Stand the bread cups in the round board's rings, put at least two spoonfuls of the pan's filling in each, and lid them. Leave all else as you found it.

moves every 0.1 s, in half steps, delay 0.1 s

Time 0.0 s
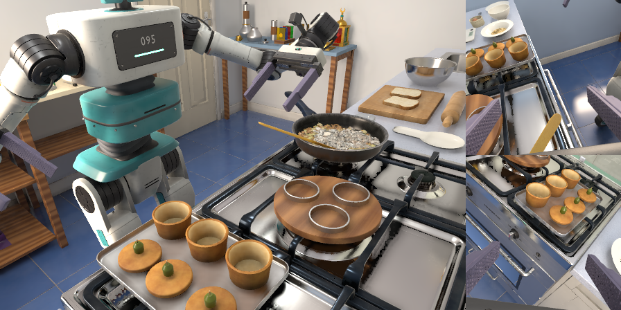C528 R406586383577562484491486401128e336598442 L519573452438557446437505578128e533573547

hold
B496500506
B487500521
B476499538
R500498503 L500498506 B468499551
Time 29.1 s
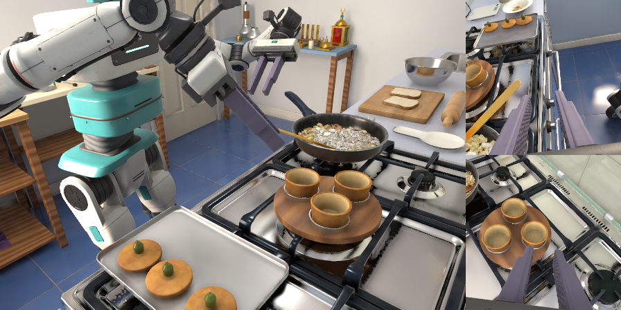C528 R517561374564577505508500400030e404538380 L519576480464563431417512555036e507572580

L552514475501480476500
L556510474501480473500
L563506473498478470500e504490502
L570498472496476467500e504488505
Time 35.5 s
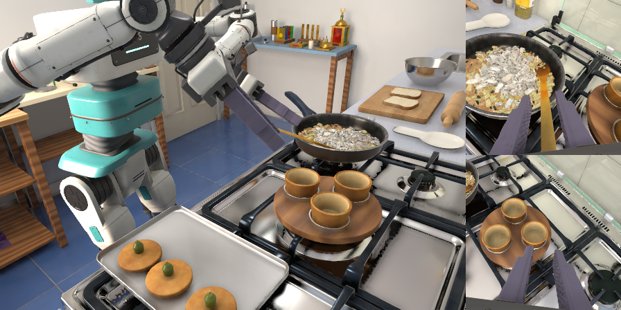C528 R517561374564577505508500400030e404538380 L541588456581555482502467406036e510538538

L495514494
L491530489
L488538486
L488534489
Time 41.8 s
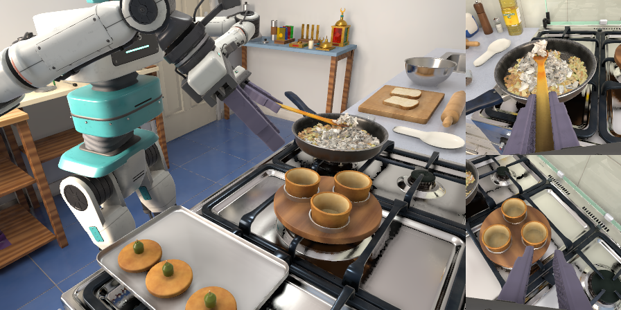C528 R517561374564577505508500400030e404538380 L533587486583548472468500405017e514540569

L499494498
hold
hold
hold
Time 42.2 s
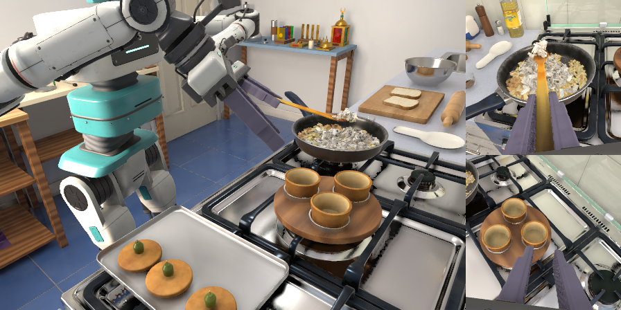C528 R517561374564577505508500400030e404538380 L533585485583548472468500405017e514540569

hold
L494506484e501484476
L491512477e499472459
L503508510500500497500e500480506
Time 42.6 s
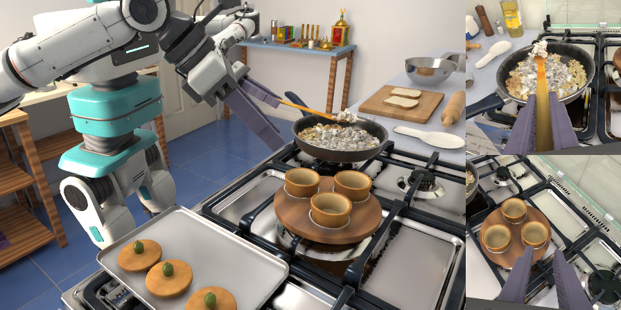C528 R517561374564577505508500400030e404538380 L533586484583548472468500405017e514539567

L515502545
L503500513
L489500465e501486452
L496500485e499470477
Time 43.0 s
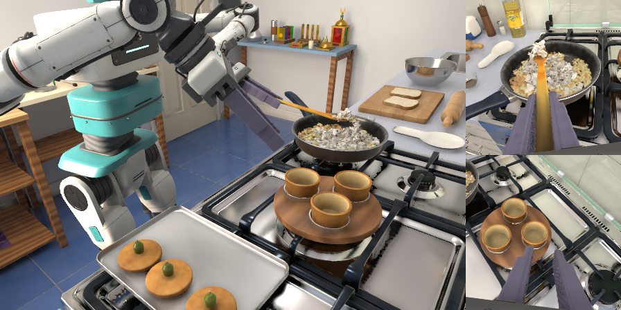C528 R517561375564577505508499400030e404537380 L533587486583547471468500405017e514535565

L511498535e495476538
R501498504500500500500 L509500529
R501496504 L498500491
L493500477
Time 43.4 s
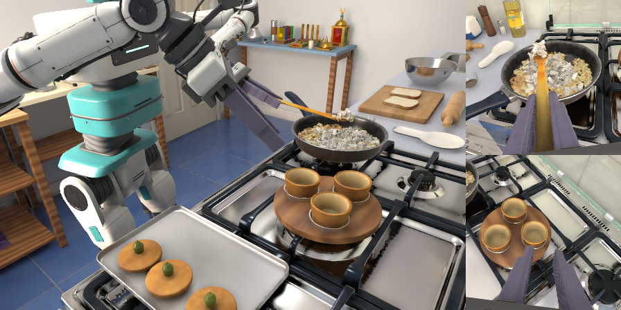C528 R517561375564577505508500400030e404538380 L534587488583547472468500405017e514533568

L497500490
L498500501500500500500
hold
hold
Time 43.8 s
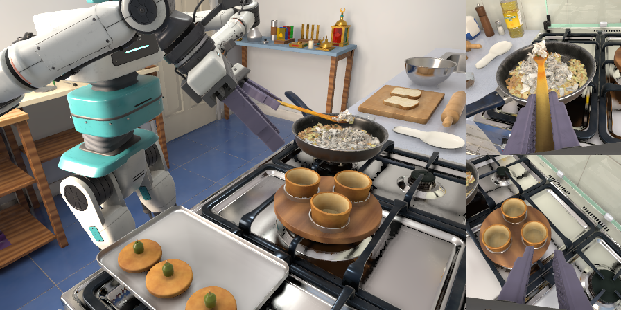C528 R517561374564577505508500400030e404538380 L533587486583548472468500405017e514533566

hold
hold
hold
hold
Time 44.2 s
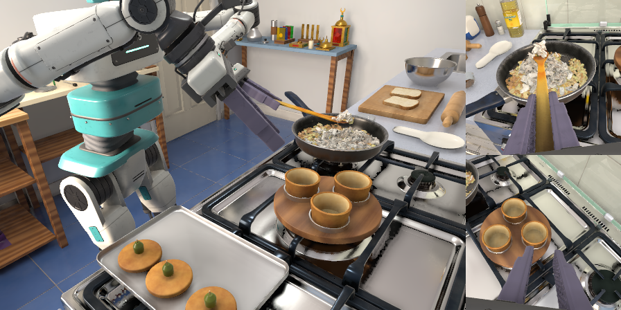C528 R517561374564577505508500400030e404538380 L533587486583548472468500405017e514533566

L498498488500502500500
L495498478500504500500
L490500464500506500500
L489498449500508500500
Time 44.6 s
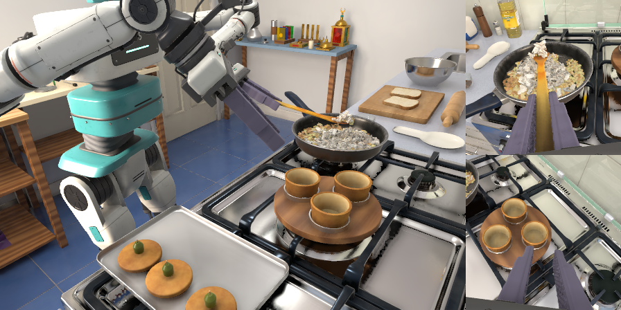C528 R517561374564577505508500400030e404538380 L532587482583548470466500406017e514533563

L486496434500510500500e498494454
L483498420498514501500e495494447
L480496412500516500500
L480496405500516500500
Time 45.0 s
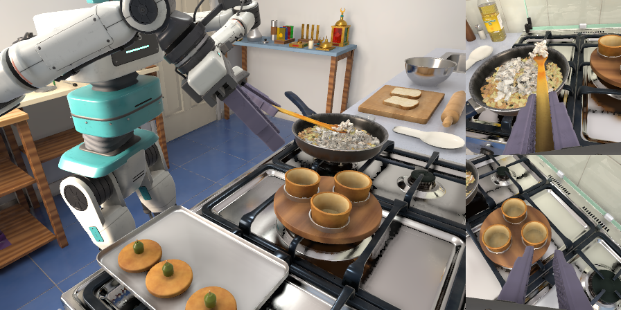C528 R517561374564577505508500400030e404537380 L529586467580548464458500409017e513532551

L480498402498516501500
L481498403498516501500e484502440
L484496409500516500500
L486496418500514500500
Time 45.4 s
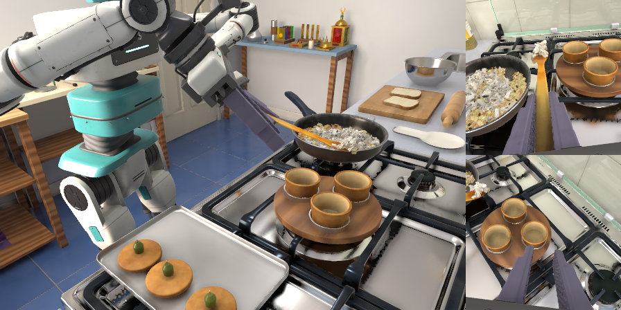C528 R517561374564577505508500400030e404538380 L525586446575549455448500414017e509533538

L487498432498512501500
L492494447500510503500
L496480461505506512500
L501466473509500523500
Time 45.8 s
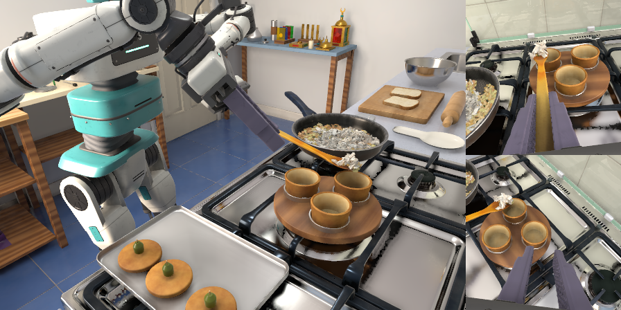C528 R517561374564577505508500400030e404538380 L522585432570551450442500419017e507533532

L509452479513496534500
L514446483514496538500
L519446482512494539500
L520454480508490540500
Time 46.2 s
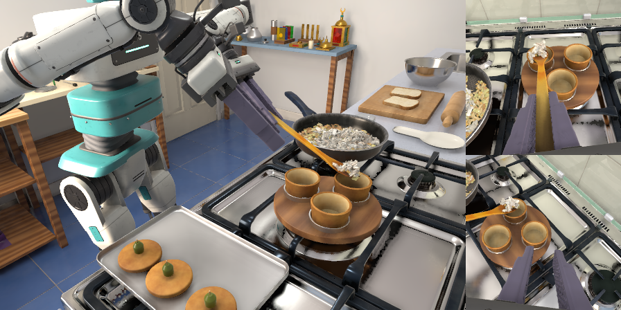C528 R517561374564577505508500400030e404538380 L524576428557570457444494417017e505528530

L510470478491480536500
L502486480473466530500
L499492480464458528500
L502492480463456531500
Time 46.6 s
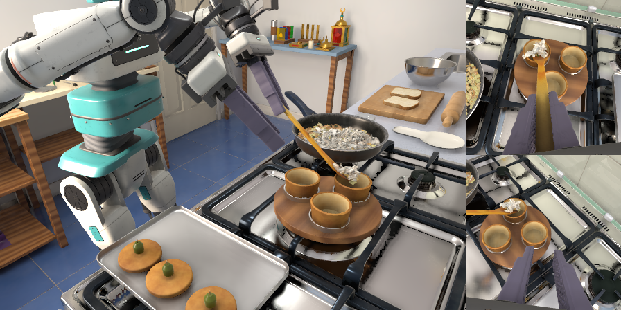C528 R517561374564577505508500400030e404538380 L526569423541581459461475411017e502527525

L502492477462458532500
L503492479462456532500
L501490483461454531500e509514511
L504490486459452532500e511516517
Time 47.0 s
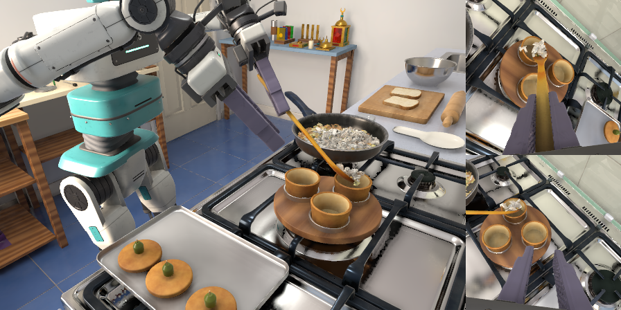C528 R517561374564577505508500400030e404538380 L527567418537577448506443418017e504531527

L507490489455450533500
L508490491453448534500
L506490492459450532500
L506492495465458527500
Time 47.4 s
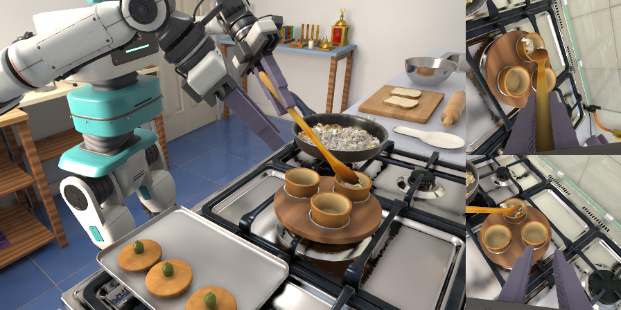C528 R517561374564577505508500400030e404538380 L528565416540568439549427452017e506537530

L505494496479476515500
hold
hold
L498500501500500500500
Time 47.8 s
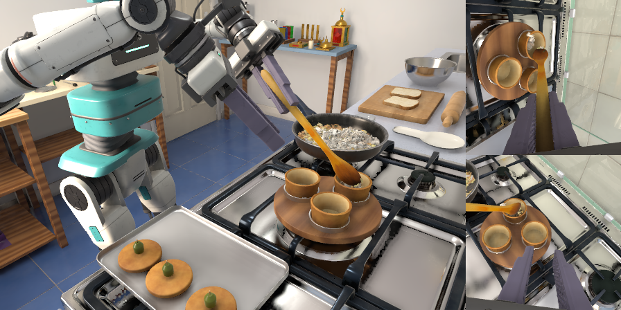C528 R517561374564577505508500400030e404538380 L529564415543564437562428469017e507539531

hold
L500500500
hold
hold
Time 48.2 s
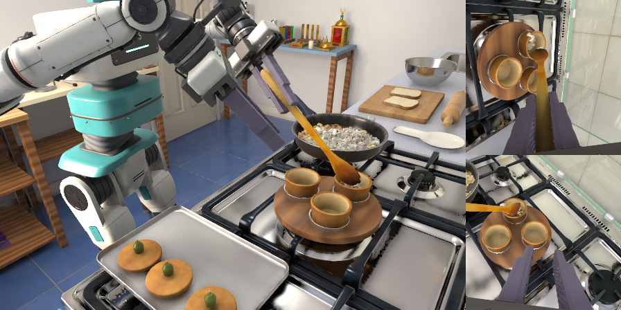C528 R517561374564577505508500400030e404538380 L529564415543564437562428469017e507539531

L494502502506508492500
L488504505514518480500
L486506509523528468500
L485508513530536459500
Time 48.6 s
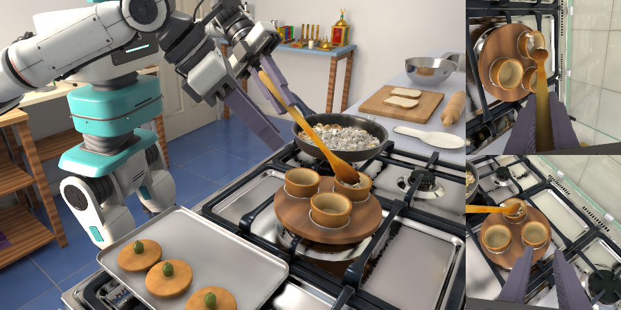C528 R517561374564577505508500400030e404538380 L527564416544564437551424459017e507537531

L483512520535540455500
L486510530536542456500
L492502556537538466500e511460541
L494494583540530476500e511454551
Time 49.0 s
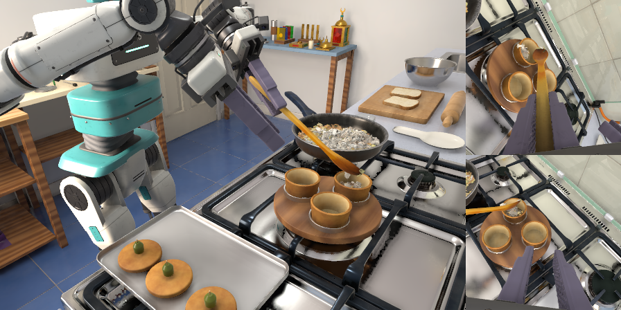C528 R517561374564577505508500400030e404538380 L524566422547565440509429430017e508531537

L493490603542524485500e511460556
L490488613542518491500e508460559
L492486614542516494500e504460557
L490488613542516494500e500464550
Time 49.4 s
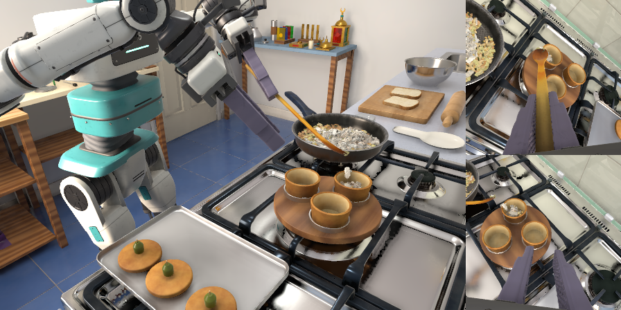C528 R517561374564577505508500400030e404538380 L522564444546576453488453412017e510522549

L488490612542516494500e496464545
L486492611543516492500
L487496608542516494500
L489506598540514495500
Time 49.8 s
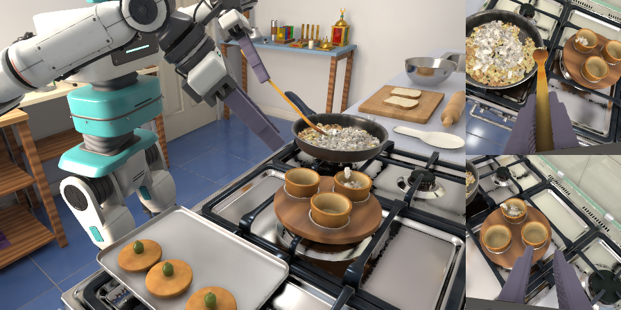C528 R517561374564577505508500400030e404538380 L520562466546584470475480405017e510517557

L495538565526508497500
L500566528513502500500
L512572505506500500500
L523558493
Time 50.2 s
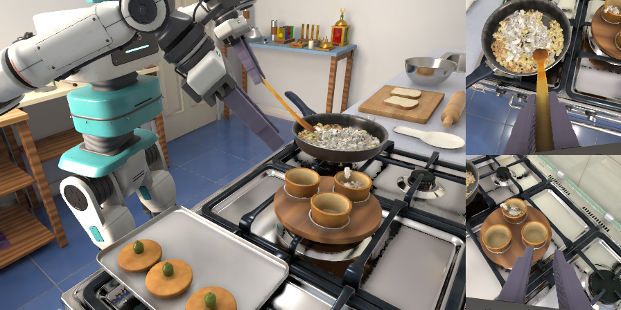C528 R517561374564577505508500400030e404538380 L519572480546587485468500405017e511519562

L535536489499500498500
L545518485
L550508484497500497500
L551504483
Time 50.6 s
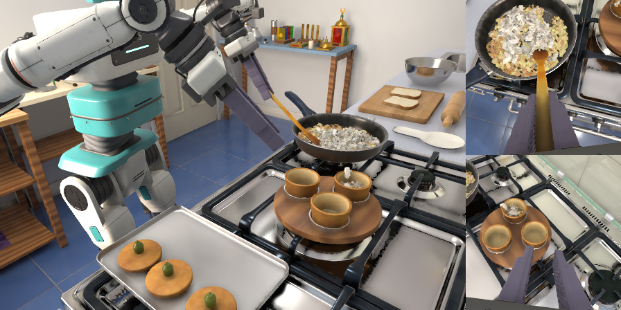C528 R517561374564577505508500400030e404538380 L528579478547587484468500405017e512523561

L551504483499500496500
L547506484499500496500
L532516489497500487500
L516530494492500478500
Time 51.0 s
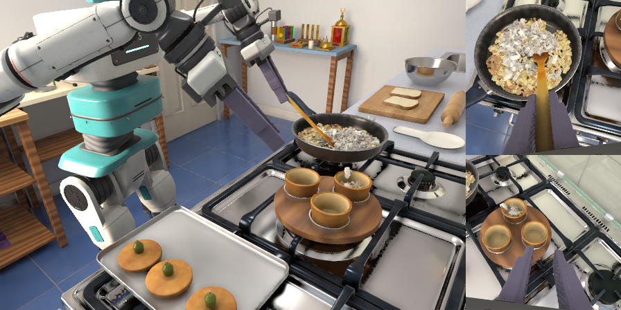C528 R517561374564577505508500400030e404538380 L538580474550585484468500405017e512526560

L497540500490500469500e504516507
L488546505489500468500e503518500
L485548504489500468500
L485544504489500468500
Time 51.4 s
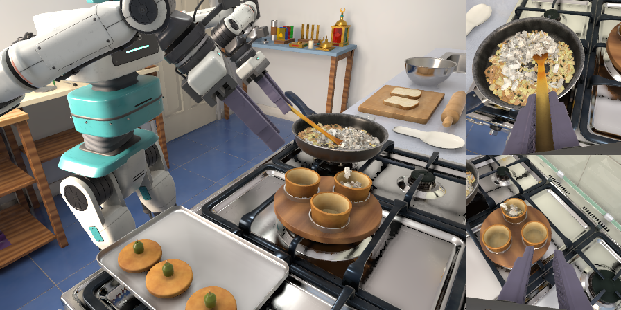C528 R517561374564577505508500400030e404538380 L538589474567570477468500405017e513531560

L488528505491500468500
L491508502491500471500
L491484502493500480500
L491464502496500485500
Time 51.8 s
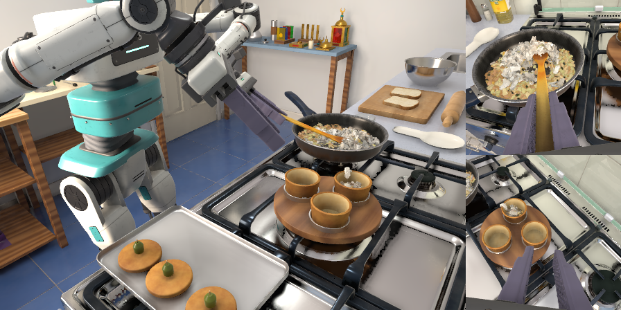C528 R517561374564577505508500400030e404538380 L535594475581552473468500405017e514535557

L491458502
L493462504
L497478503
hold
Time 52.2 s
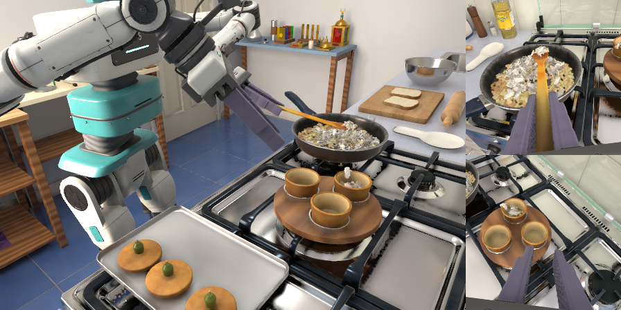C528 R517561374564577505508500400030e404538380 L533586476583548472468500405017e513532557

hold
hold
hold
L495500491500502500500
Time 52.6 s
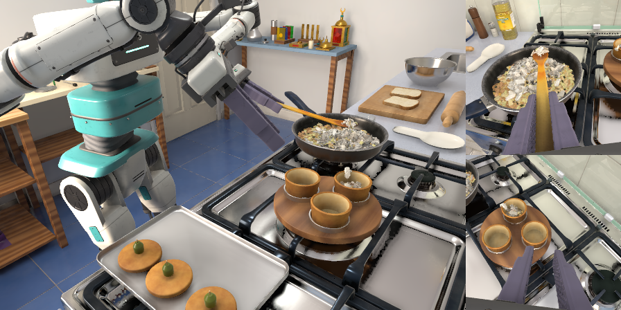C528 R517561374564577505508500400030e404538380 L533586476583548472468500405017e513532557

L490500479500504500500
L484498466500508500500e498496479
L481498456500510500500e495494470
L475500443500514500500e494494465
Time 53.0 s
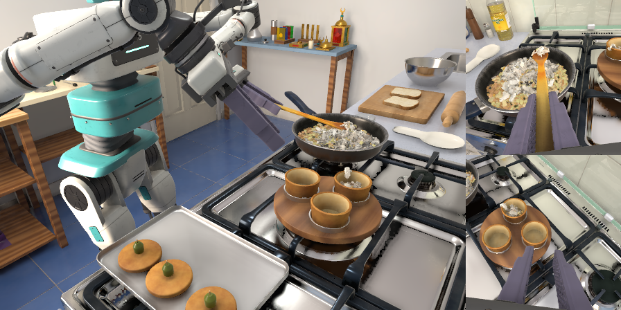C528 R517561374564577505508500400030e404538380 L531585470582548469464501407017e513532552

L469500429498518501500
L467498421498518501500
L466498416500520500500
L466500413500520500500e486498452
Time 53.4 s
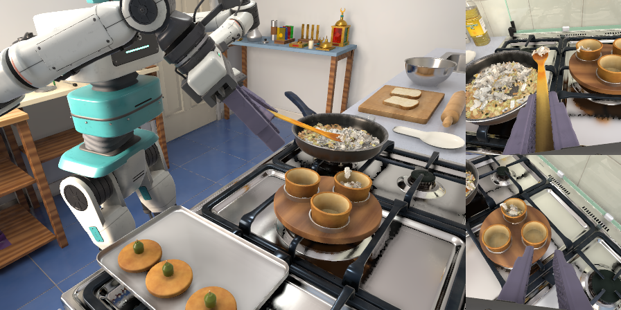C528 R517561374564577505508500400030e404538380 L524585455577549459453500412017e510533542

L465500412500520500500
L466498411500520500500
L469498414498522501500
L473500418498520501500
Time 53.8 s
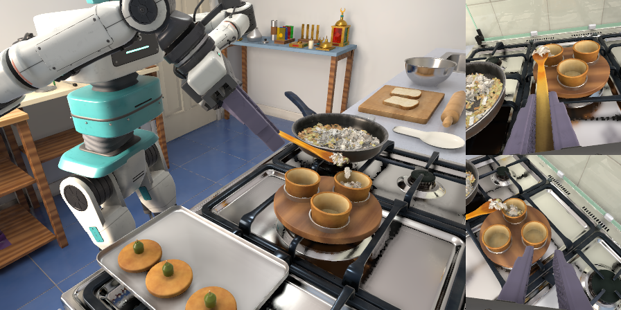C528 R517561374564577505508500400030e404538380 L517585435570549448440500420017e507533531

L476500426499518498500e482500463
L481498437500514500500
L484494450500510503500
L490484464505506512500
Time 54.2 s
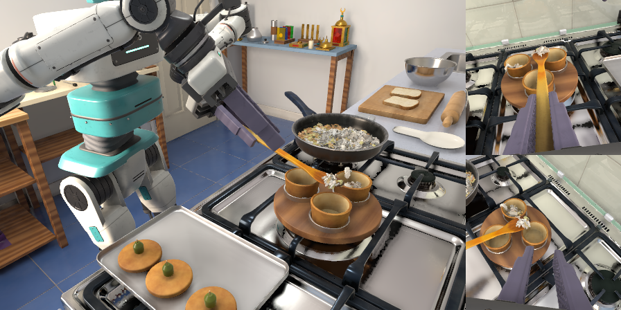C528 R517561374564577505508500400030e404538380 L512585420563550440431500427017e503534524

L498470473511502519500
L506454479517498530500
L510446481520496536500
L516446479519494539500
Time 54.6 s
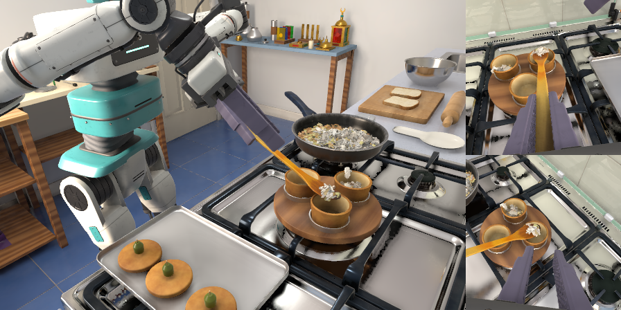C528 R517561374564577505508500400030e404538380 L512579414555563445431496428017e501529522

L516452479515492540500
L506470479498480538500
L499486480480468535500
L497494481470460533500
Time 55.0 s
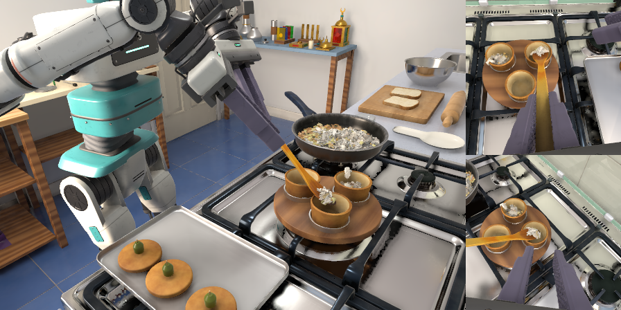C528 R517561374564577505508500400030e404538380 L514569409535582454444479420017e494526514

L500492482467456536500
L497492481467456538500
L500492482467456538500
L501492483466454537500
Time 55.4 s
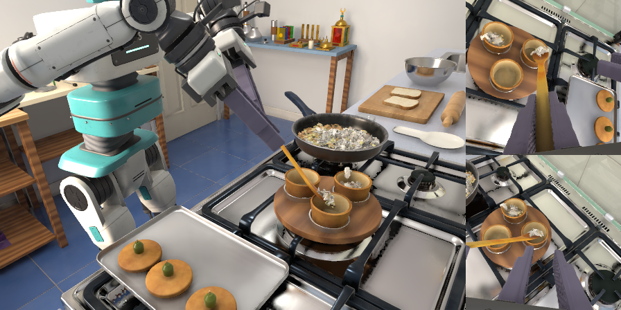C528 R517561374564577505508500400030e404538380 L513567405529578445482448416017e496530516

L501490486464452538500
L502490487461450541500
L507490489460448542500
L508490491461450538500
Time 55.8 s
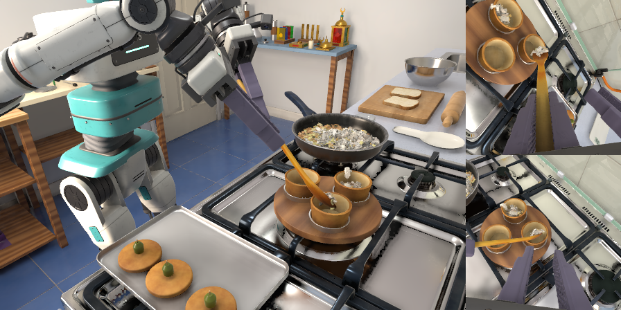C528 R517561374564577505508500400030e404538380 L514565402529570435529429436017e500535519

L506492495469458531500
L503496497483476520500
L502498499494492508500
hold
